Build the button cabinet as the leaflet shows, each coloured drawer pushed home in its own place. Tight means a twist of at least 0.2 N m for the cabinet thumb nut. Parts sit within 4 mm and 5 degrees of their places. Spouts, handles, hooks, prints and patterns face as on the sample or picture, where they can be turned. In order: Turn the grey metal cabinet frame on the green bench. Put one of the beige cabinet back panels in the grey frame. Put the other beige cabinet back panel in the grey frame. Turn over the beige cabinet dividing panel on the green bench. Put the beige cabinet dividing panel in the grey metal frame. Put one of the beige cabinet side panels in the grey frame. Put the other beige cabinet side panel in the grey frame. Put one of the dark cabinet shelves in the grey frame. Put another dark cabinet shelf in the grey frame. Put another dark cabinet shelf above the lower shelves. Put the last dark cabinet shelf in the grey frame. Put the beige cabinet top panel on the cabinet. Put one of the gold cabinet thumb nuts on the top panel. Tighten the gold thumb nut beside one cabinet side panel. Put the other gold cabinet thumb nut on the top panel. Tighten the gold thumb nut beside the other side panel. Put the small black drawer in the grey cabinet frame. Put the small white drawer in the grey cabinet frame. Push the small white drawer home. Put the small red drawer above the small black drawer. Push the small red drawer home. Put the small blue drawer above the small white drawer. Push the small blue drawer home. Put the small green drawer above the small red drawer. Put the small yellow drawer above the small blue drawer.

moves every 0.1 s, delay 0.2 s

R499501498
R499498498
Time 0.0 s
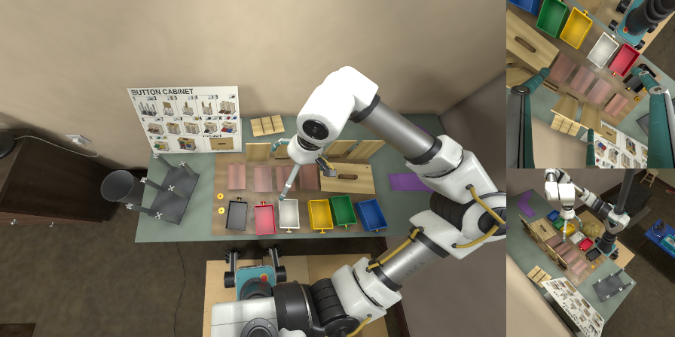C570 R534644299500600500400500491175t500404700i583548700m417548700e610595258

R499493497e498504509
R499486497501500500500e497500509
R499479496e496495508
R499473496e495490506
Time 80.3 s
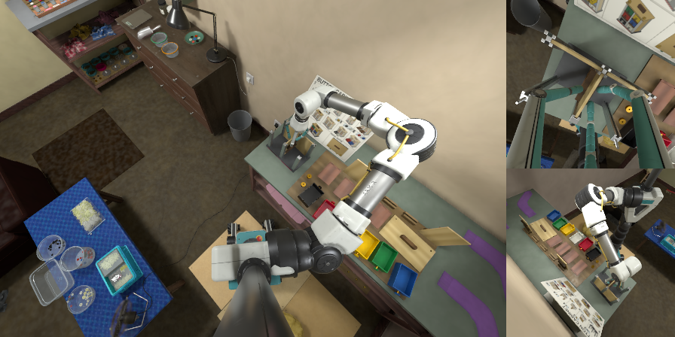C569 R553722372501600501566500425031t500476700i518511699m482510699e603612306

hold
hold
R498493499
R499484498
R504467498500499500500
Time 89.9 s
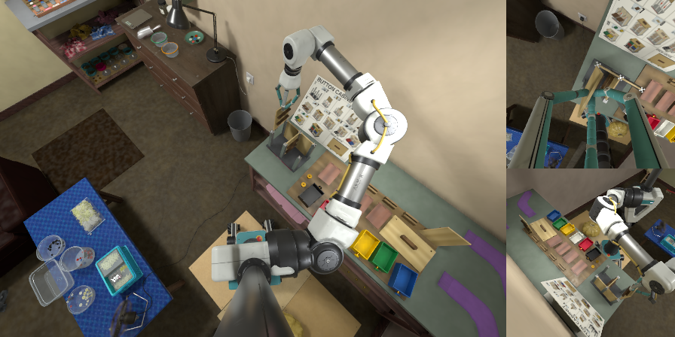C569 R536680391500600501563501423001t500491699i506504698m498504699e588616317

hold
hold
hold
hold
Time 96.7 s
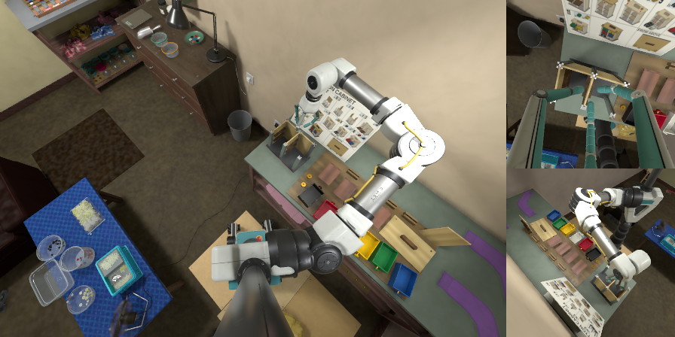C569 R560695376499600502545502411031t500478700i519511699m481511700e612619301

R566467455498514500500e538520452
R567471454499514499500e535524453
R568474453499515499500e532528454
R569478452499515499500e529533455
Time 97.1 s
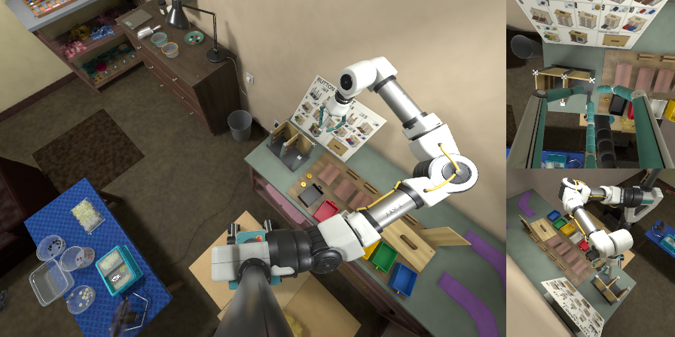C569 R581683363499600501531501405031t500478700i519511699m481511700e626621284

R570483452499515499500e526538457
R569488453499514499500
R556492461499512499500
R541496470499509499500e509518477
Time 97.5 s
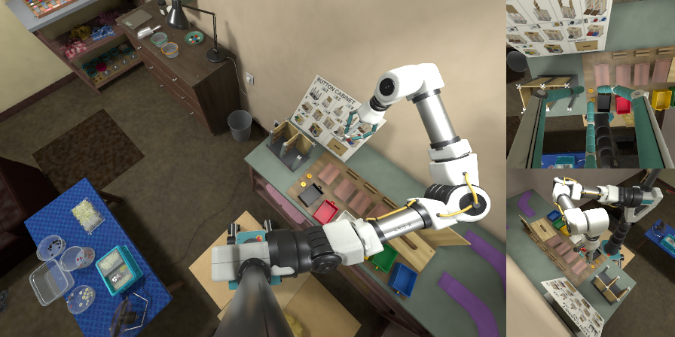C569 R603675348500600501515501401031t500478700i519511699m481511700e636631269

R529498478499507499500e505505481
R524499482499505499500e503497482
R522499482499505500500e503497482
R522499482500505500500e503498480
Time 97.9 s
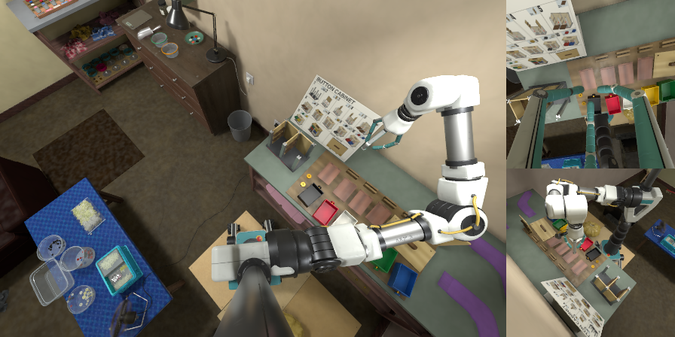C569 R619673338500600501504501400031t500478700i519511699m481511700e640640259

R523500481500505500500e503499480
R524501479500505500500e502496479
R526501479500505500500e501492477
R527501479500506499500e499484474
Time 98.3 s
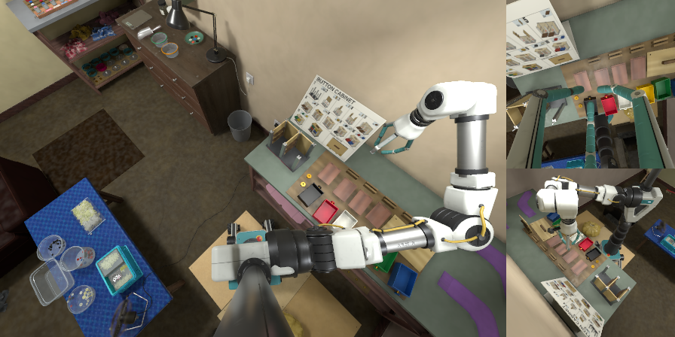C569 R627673333500600500498500400031t500478700i519511699m481511700e641640253

R529500478500506499500e497478472
R538502472500508499500e493467464
R550504463500511500500e487455455
R562506454500514500500e485459454
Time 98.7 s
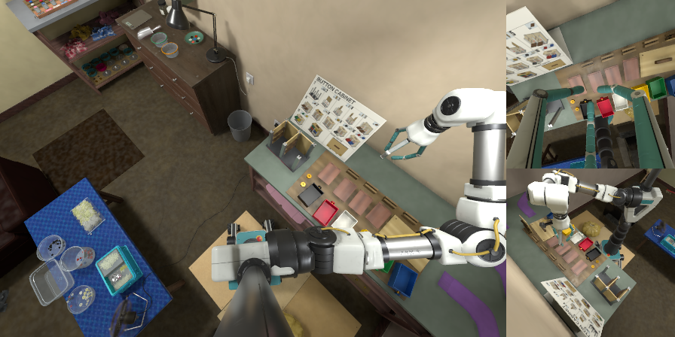C569 R636672327500600500492500400031t500478700i519511699m481511700e641635243

R568508448500515500500
R568512445500515500500
R567517445500515500500
R565521444499515500500
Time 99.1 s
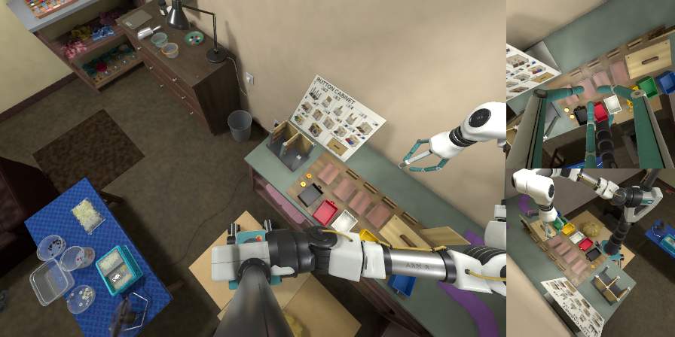C569 R654674315500600500479500402031t500478700i519511699m481511700e636622228

R563525443499515500500
R560529443498515500500
R558532442498515500500
R556535442498514500500
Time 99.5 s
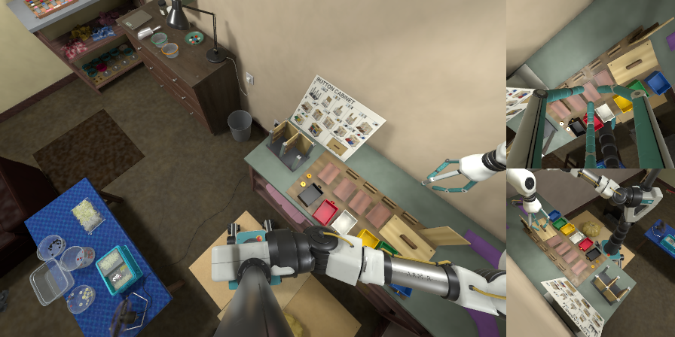C569 R675680298498600499463499407031t500478700i519511699m481511700e634621217

R555536442498514500500
R554538442498514500500
R553538442498514500500
R552538443498514500500
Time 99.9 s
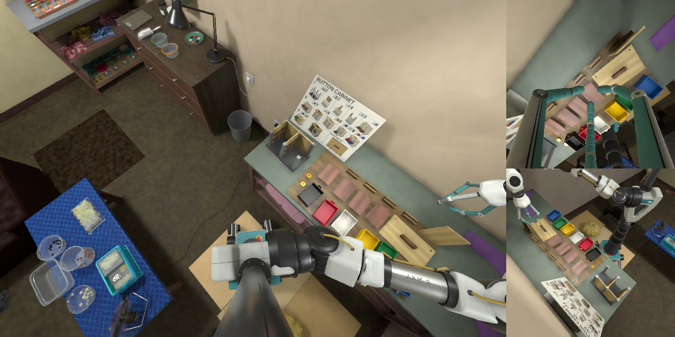C569 R693691281497600498449497414031t500478700i519511699m481511700e633624213

R551538443498514500500
R543536451498512499500
R532533462498509499500
R518526476
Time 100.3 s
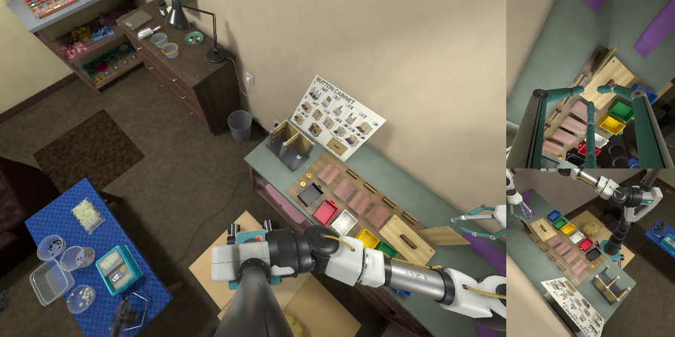C569 R711703263495600497436494423031t500478700i519511699m481511700e636630214

R507518487
R501511493499501499500
hold
hold
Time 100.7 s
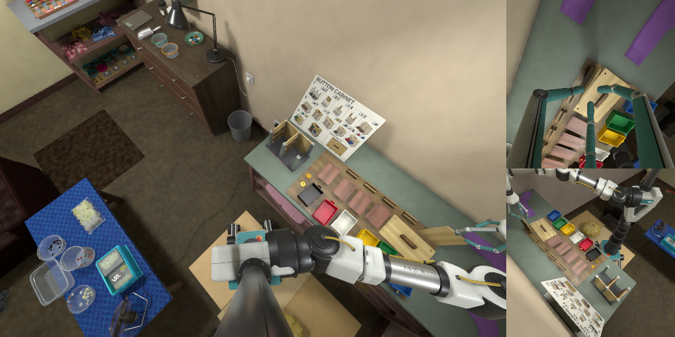C569 R719712253495600496430493429031t500478700i519511699m481511700e637636217

hold
hold
hold
hold
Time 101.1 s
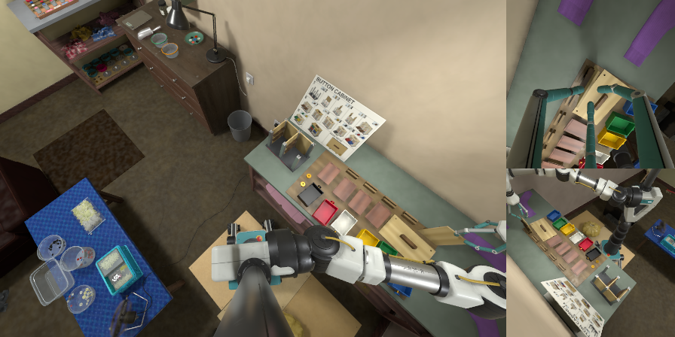C569 R720714253495600495430493429031t500478700i519511699m481511700e638637217

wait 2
R497506499t500504500i497498500m504498500
R497512499t500506500m504497500
R497519500500501500500t500506500i496498500m504497500e509524521
R497522500t500506500i496498500m504497500
R496519500t500506500i496498500m505498500
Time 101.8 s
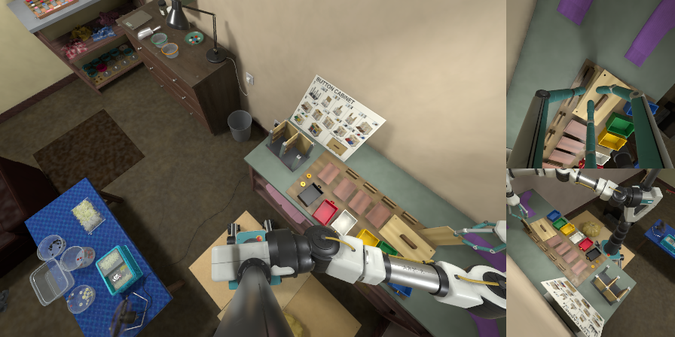C569 R720716253495600495430493429023t500483700i516509699m484509700e638637217

R496513499t500506500i497498500m505498500
R496507498t500506500i497498500m505498500
R497504498t500501500i497498501m500499500
Ri496497500
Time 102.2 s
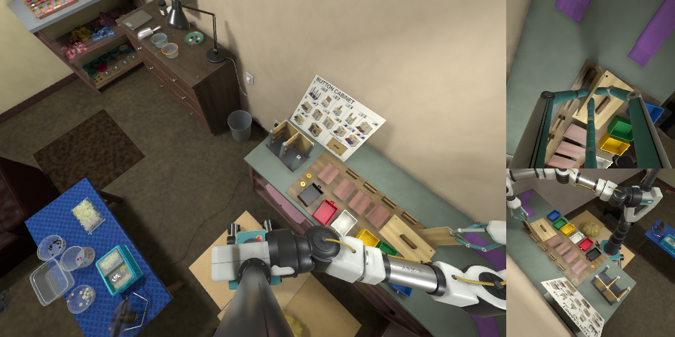C569 R720721253495600495430493429011t500490700i512507699m490507700e638640217

Ri496497500
Ri495496500
Ri495496500
Ri494496499
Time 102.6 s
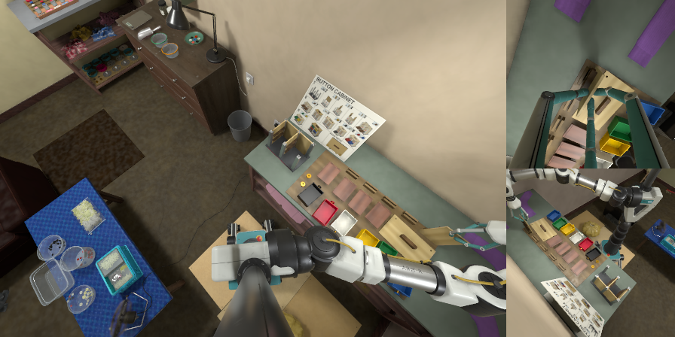C569 R720722253495600495429493429009t500489700i508506700m489506700e638641217

Rt500507498i494495497m506496498
Rt500515495i487490493m515491494
Rt500521491i480485488m522487489
Rt500522490i480484488
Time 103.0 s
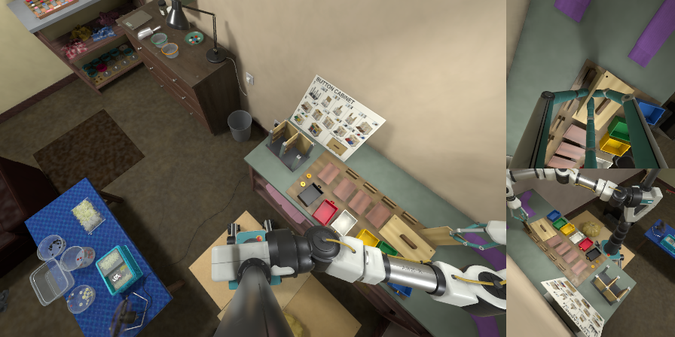C569 R720722253495600495429493429004t500490700i504505700m492505699e638641217

Rt500521491m518488491
Rt500519492i481483488m517487491
Ri482482488
R496499498i482482489m520487490
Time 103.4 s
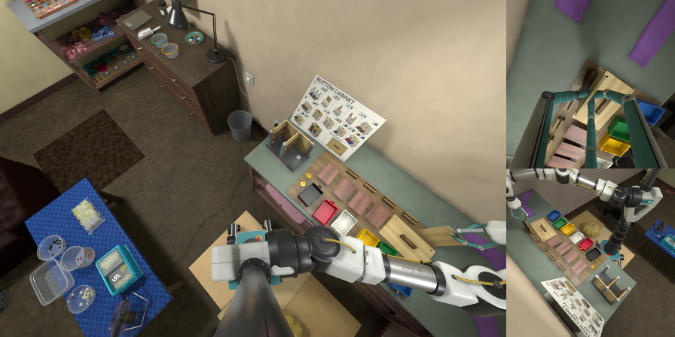C569 R720722253495600495429493429001t500492699i502505699m494505698e638641217

R496493498
R496483499
R493470504500499500500
R486461511500496501500t500520492i483482489
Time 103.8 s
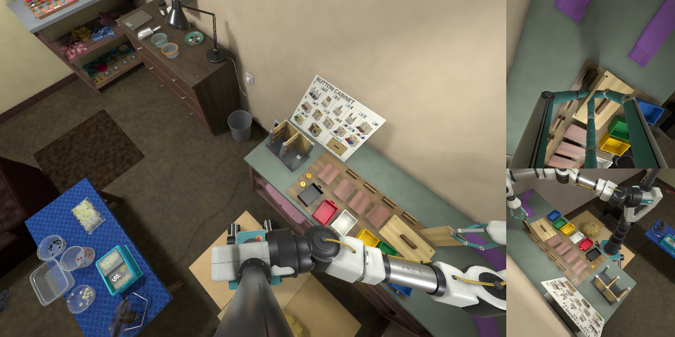C569 R720721253496600495429493429001t500491699i502504699m494504698e638641217

R472467528501491500500
R458479545501486500500
R449490557502482500500e500496506
R444495563502480500500e503501511
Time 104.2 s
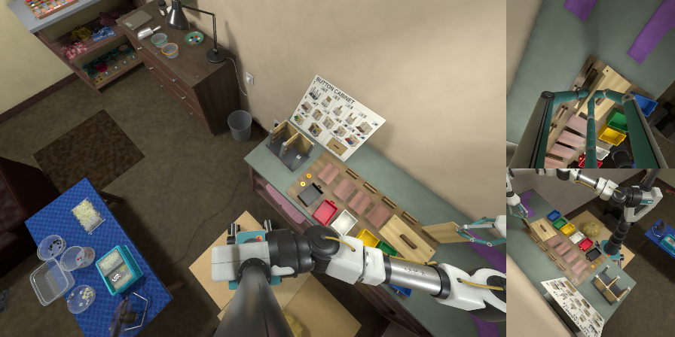C569 R715710258496600495433493426001t500491699i503504699m495504698e637635216

R442497564502479500500i484481489e505504515
R441498565503479500500e507506520
R441498565503479500500e509508525
R441498565503480500500e510510530
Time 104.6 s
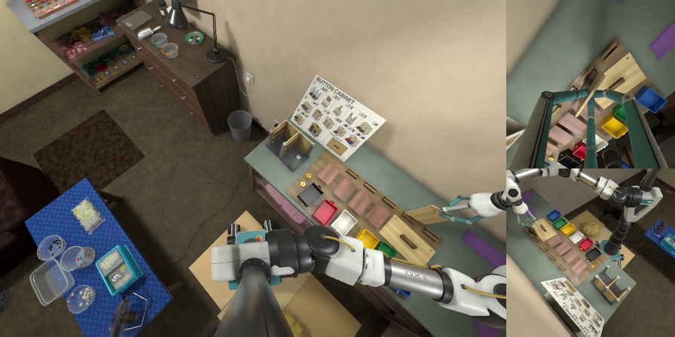C569 R698708278497600496451495413001t500491699i503504699m495504698e635631214

R442498565502480500500e511512536
R441499564502480500500e512515540
R441498564502479500500e512518544
R441498563502479500500i484480489e512523549
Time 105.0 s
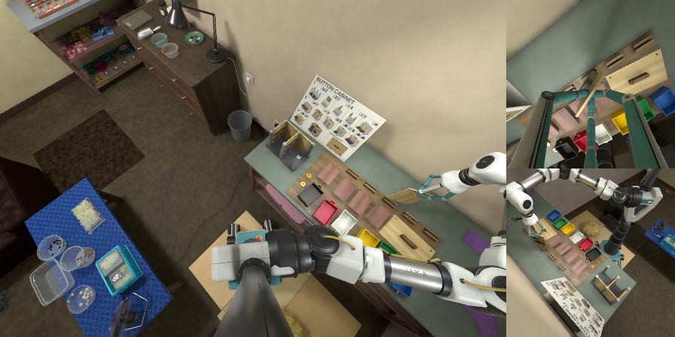C569 R681708300499600497472497404001t500491699i503504699m495504698e637632218

R439495561502479500500
R436492558502479500500
R431486551502478500500
R427480543502478500500
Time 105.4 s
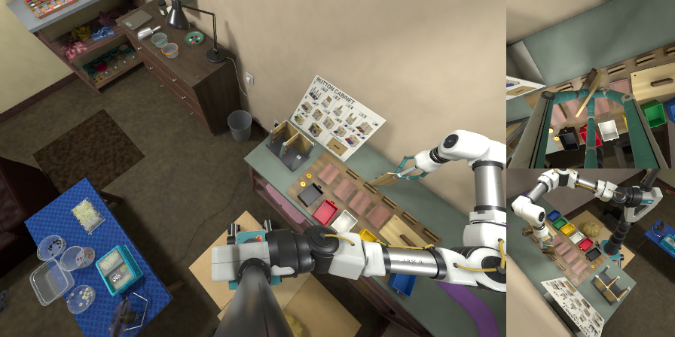C569 R662707320499600499495498400001t500491699i503504699m495504698e640637230

R425474534501478500500
R423469526501479500500
R423464518501480500500i485480489
R426463511501481500500
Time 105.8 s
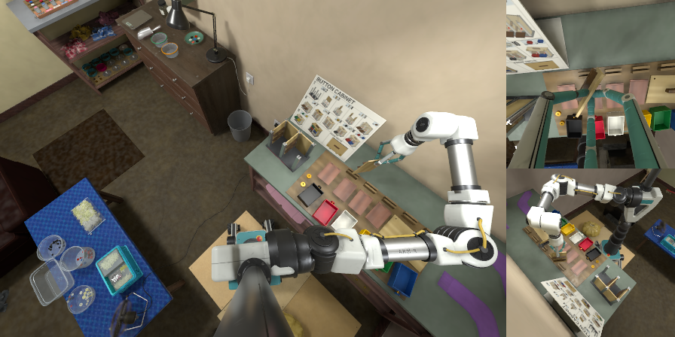C569 R640701334500600500519500402001t500491699i503504699m495504698e642644243

R441469505500485500500
R459478502500490500500e495514532
R473485500500493500500
R479489500500495500500
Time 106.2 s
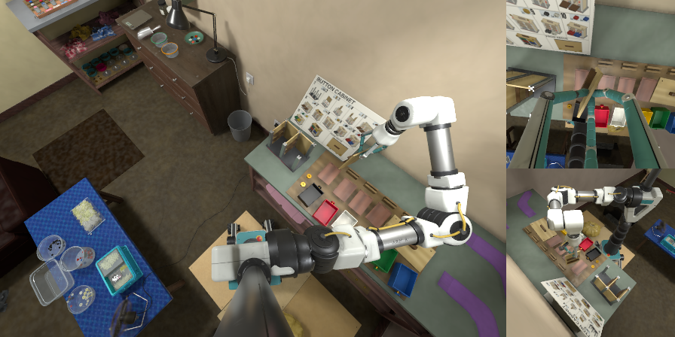C569 R618690338500600501538501407001t500490699i504503699m496504697e641652257

R481491499500496500500
R481491500500496500500
R482491500500496500500
R482490500500496500500
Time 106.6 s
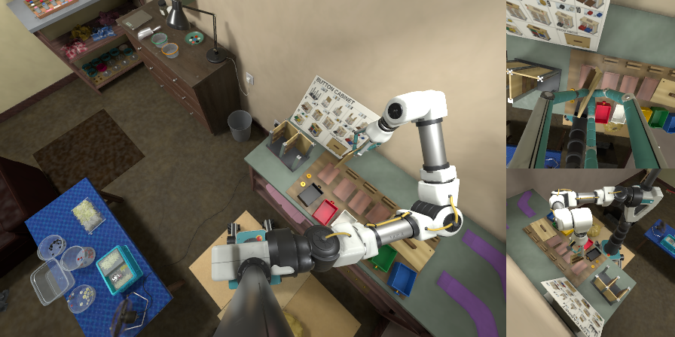C569 R612687339500600500543500410001t500490699i504503699m496504697e640654263

R481490500500495500500
R471485501500493500500
R457478502500490500500
R444471504500487500500e487469527
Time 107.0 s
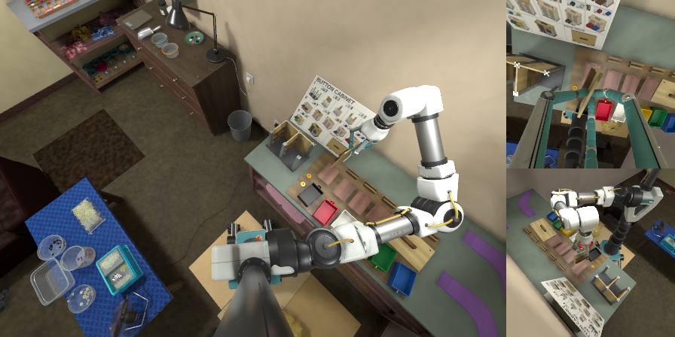C569 R606684339500600500547500412001t500490699i504503699m496504697e639652266

R433468509500485500500e482465537
R428471517500486500500e476463544
R427481529500489500500e470468551
R436496535i485480490
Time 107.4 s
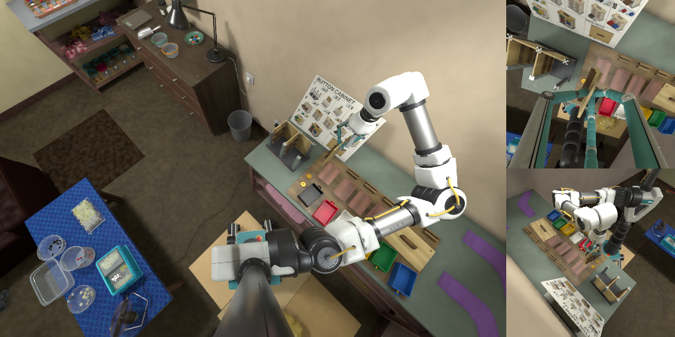C569 R589676341500600500559500420001t500490699i504503699m496504697e636643274

R452511532
R469519523500499501500
R484519512
R492514504
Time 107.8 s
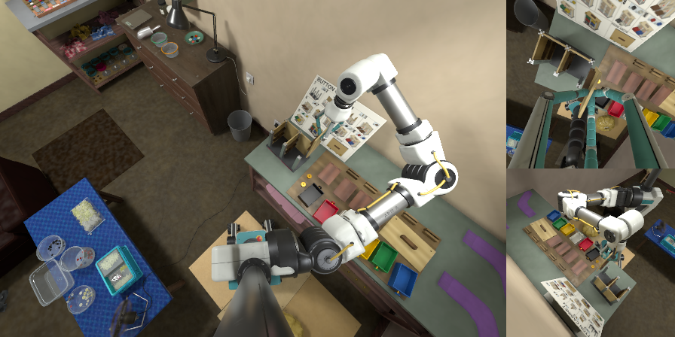C569 R571674351501600500565499424001t500490699i504503699m497504697e627634289

hold
R498503499
hold
hold
